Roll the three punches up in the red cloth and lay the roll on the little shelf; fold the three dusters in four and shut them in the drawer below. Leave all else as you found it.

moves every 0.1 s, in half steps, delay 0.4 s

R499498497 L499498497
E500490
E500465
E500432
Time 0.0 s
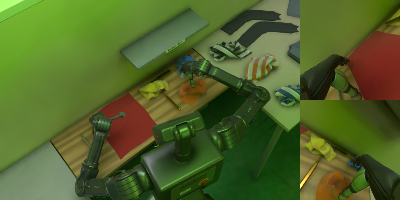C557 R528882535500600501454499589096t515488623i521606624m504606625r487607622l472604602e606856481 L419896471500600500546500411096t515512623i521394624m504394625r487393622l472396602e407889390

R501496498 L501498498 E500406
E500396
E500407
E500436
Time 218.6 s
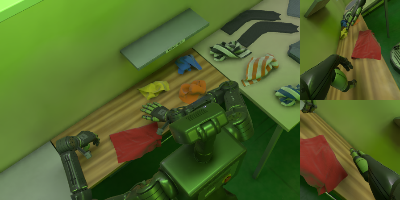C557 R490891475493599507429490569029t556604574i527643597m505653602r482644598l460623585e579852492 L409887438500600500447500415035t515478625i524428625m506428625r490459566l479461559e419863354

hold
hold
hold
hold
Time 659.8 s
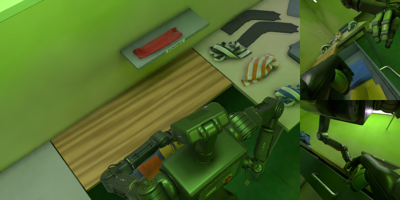C557 R551911435415546527456411514033t515523625i524571626m506571625r490540566l478539560e620858468 L525920460524597510424525440000t521456581i517453624m506456574r490460566l478461560e439871392

L502542497
L501538498500498500500
L503530499
L503522499
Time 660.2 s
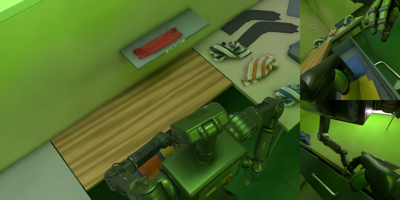C557 R551911435415546527456411514033t515523625i524571626m506571625r490540566l478539560e620858468 L526930459521598503423519439000t521456581i517453624m506456574r490460566l478461560e443873393

L500514500
L498506499
hold
hold
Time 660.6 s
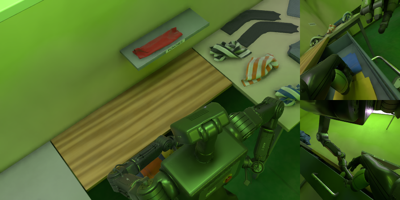C557 R551911435415546527456411514033t515523625i524571626m506571625r490540566l478539560e620858468 L527937459521598503423519438000t521456581i517453624m506456574r490460566l478461560e446875393

hold
L498502499
L498506499
L500506500
L500506500
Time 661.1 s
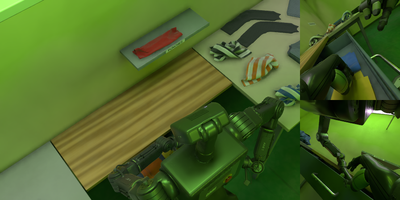C557 R551911435415546527456411514033t515523625i524571626m506571625r490540566l478539560e620858468 L527938459521598503424519438000t521456581i517453624m506456574r490460566l478461560e446875393

L498506499
L498506499
L499506497
hold
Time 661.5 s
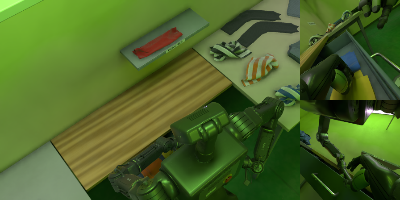C557 R551911435415546527457411514033t515523625i524571626m506571625r490540566l478539560e620858468 L526940459521598503424519438000t521456581i517453624m506456574r490460566l478461560e446876393

hold
L496506495i500498501
L492506493
L489506491i500498501
L489506491
L489506491
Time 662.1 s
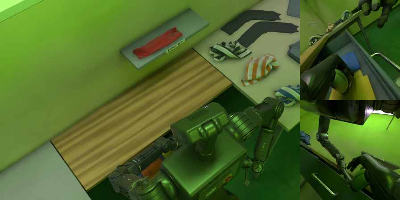C557 R551911435415546527457411514033t515523625i524571626m506571625r490540566l478539560e620858468 L527940459522598504424519438000t521456581i517454624m506456574r490460566l478461560e447876393

L489506491
L489506491
L492506491i499501500
L490506490
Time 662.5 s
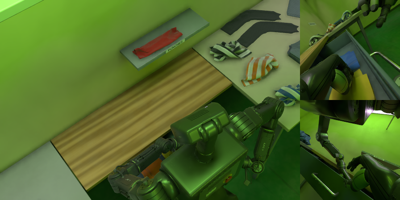C557 R551911435415546527457411514033t515523625i524571626m506571625r490540566l478539560e620858468 L525940458522598504424519438000t521456581i517451625m506456574r490460566l478461560e445876391

L489506491
L489506491i500502499
L491506492
L492506493i500502499
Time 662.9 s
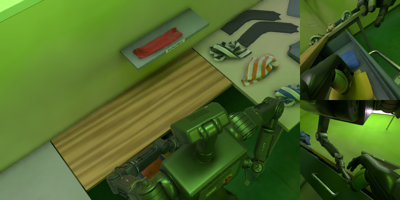C557 R551911435415546527457411514033t515523625i524571626m506571625r490540566l478539560e620858468 L524940457522598504424520438000t521456581i517451625m506456574r490460566l478461560e444875390

Li500503499
Li500504499
hold
Li500502500
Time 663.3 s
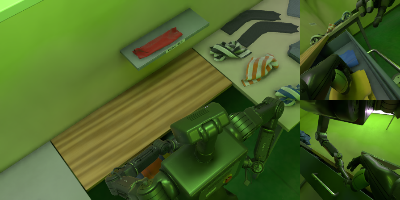C557 R551911435415546527457411514033t515523625i524571626m506571625r490540566l478539560e620858468 L523940456522598504424520438000t521456581i517451625m506456574r490460566l478461560e443875389

L497502498
L498496499
L500488500
L503478502i500499500
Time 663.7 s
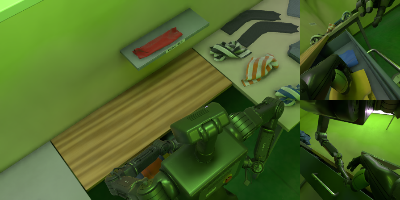C557 R551911435415546527457411514033t515523625i524571626m506571625r490540566l478539560e620858468 L522940456522598504424519438000t521456581i517453624m506456574r490460566l478461560e443875389

L505472503e494490510
L507466504
L506462506
L506460506
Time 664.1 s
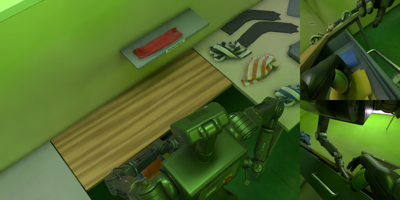C557 R551911435415546527456411514033t515523625i524571626m506571625r490540566l478539560e620858468 L523939456521598503424519438000t521456581i518455624m506456574r490460566l478461560e442875389

L505462503
L503466502
L502478501
hold
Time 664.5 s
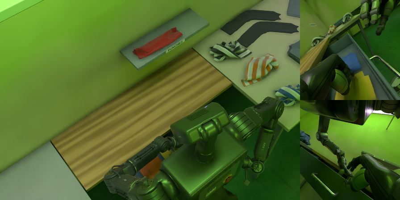C557 R551911435415546527457411514033t515523625i524571626m506571625r490540566l478539560e620858468 L524932457521598504424519438000t521456580i518455623m506456574r490460566l478461560e441873392

hold
hold
R498502499 L494476494502498501500
R497506496502502501500 L489454491505496503500
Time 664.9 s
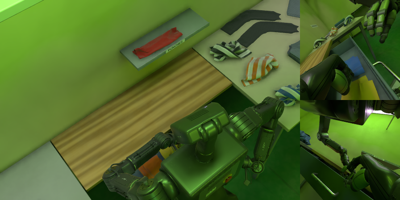C557 R551911435415546527456411514033t515523625i524571626m506571625r490540566l478539560e620858468 L525926458521598504424519438000t521456580i518455623m506456574r490460566l478461560e440872392

R496508495503504504500 L480436486509496505500
R494510494 L475426484509494505500
R494512494501502503500e500516484 L469426482509492505500
R496512495502504505500e502516480 L465432480509492505500
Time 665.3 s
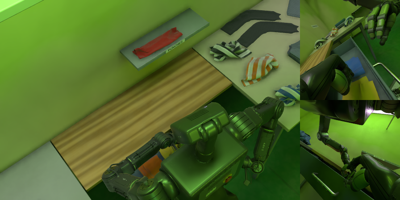C557 R551912435415545527457411514033t515523625i524571626m506571625r490540566l478539560e620859467 L524921457520598506424519438000t521456580i518455623m506456574r490460566l478461560e439871391

R497512494502504505500 L459438479506490501500
R496512495503504504500 L453444478505488498500
R494512494503504504500 L447448477505486496500
R494512494 L441450474505486496500
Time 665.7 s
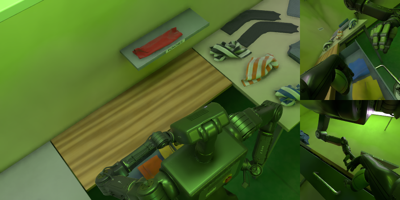C557 R550915434414542530460409514033t515523625i524571626m506571625r490540566l478539560e619863464 L517906454516598513427521435000t521456580i518455623m506456574r490460566l478461560e432868386

R494512494501502503500 L435454473505486496500
R494512494503504504500 L431456472505486496500
R494512494503504504500 L426458472505486496500
R494512494501504503500 L423460473505486496500
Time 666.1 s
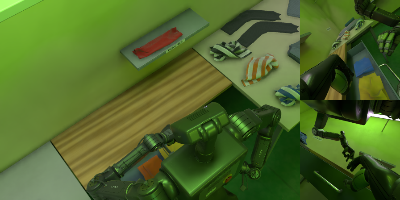C557 R549917433414539532463408513033t515523625i524571626m506571625r490540566l478539560e617867462 L506895449517597519434525429000t521456580i518455623m506456574r490460566l478461560e424864376

R494512494500502504500 L422466472505486496500
R494512494503502504500 L422470472505486496500
R493512496503502504500 L423474473505486496500
R493512496501504503500e498514483 L426476477505484496500
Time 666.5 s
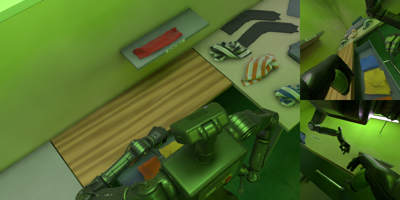C557 R548920432414536535466407513033t515523625i524571626m506571625r490540566l478539560e615871459 L491886443517595524443530423000t521456580i518455623m506456574r490460566l478461560e415856361

R494512494501502503500e500512479 L425480478505482496500
R494510494501502503500e500510479 L426480477506482497500
R493510496501502503500 L425480478505480498500
R493512496501502503500 L424484480505480498500
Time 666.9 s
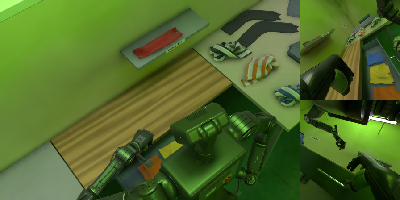C557 R547923431413533537470406513033t515523625i524571626m506571625r490540566l478539560e613874456 L474880438517594530453535419000t521456580i518455623m506456574r490460566l478461560e411846343

R492512498503502504500 L423486482506480497500
R492512498 L420486483506480497500
R493512496501502503500 L419488484507480499500
R493512496501504503500e496514479 L421490485507480499500
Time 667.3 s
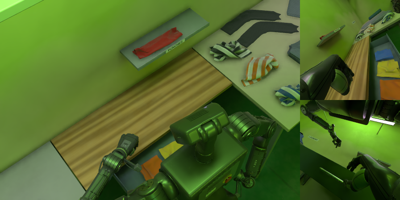C557 R545925430413531538472405512033t515523625i524571626m506571625r490540566l478539560e612877452 L458876433514592536466539415000t521456580i518455623m506456574r490460566l478461560e411835327

R493512496501504503500e499510477 L427492487505482498500
R493510496501502503500e499508481 L436494487504484497500
R496506500 L449498492504488497500
R497504501 L464500496503492499500
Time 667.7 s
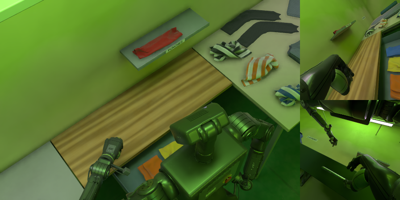C557 R544928430413528540475404512033t515523625i524571626m506571625r490540566l478539560e610880449 L441873430509590543479544413000t521456580i518455623m506456574r490460566l478461560e414826317

R497502501 L479498497
hold
hold
L501500503
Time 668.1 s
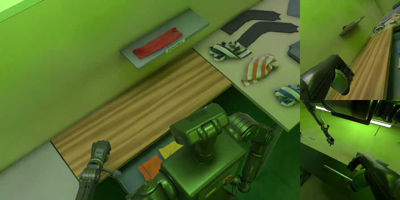C557 R543930429413527541476404511033t515523625i524571626m506571625r490540566l478539560e610881446 L430872428507588546488547413000t521456580i518455623m506456574r490460566l478461560e416822313

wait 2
L501500503
R501500503 L503500504
L503500504
hold
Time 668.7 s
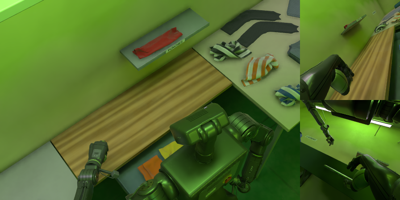C557 R542930429413527541476404511033t515523625i524571626m506571625r490540566l478539560e610881446 L429872427506588546488547412000t521456580i518455623m506456574r490460566l478461560e416822312

hold
hold
Lt500499505i499491503m500500503
Lt498506526i498475505m500499518r500501511l501501504
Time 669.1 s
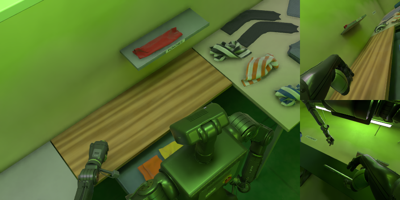C557 R542930429413527541476404511033t515523625i524571626m506571625r490540566l478539560e610881446 L429872428506588546488547412000t521456580i518455623m506456574r490460566l478461560e416822313

Lt496528542i499455504m498480540r499492536l501502523
Lt495552535i502455500m498446545r497458553l497479545
Lt496546517i505463496m499447529r498441542l492445540
Lt498529500i504479495r499446517l493441519
Lt499511497m500482500r500472500l497458497
Li501496499r500487498l501482493
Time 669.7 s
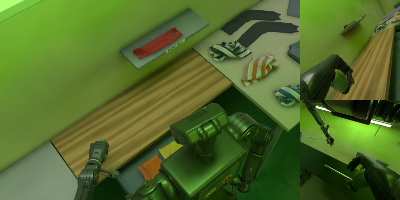C557 R542930429413527541476404511033t515523625i524571626m506571625r490540566l478539560e610881446 L429872428506588546488547412021t518471617i516423629m504447607r489459593l479464576e416822313

Ll501492496
Lt500501500
hold
hold
